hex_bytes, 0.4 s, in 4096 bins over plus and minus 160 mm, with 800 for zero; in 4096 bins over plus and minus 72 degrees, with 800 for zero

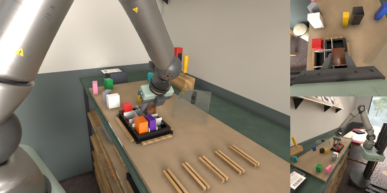R 18 324 664, -23 83 51, 91 0 42, 39. Base. Camera 401, 1 39 92, 100 -1 0

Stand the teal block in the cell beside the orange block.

8127FF7E680080080081C800800800
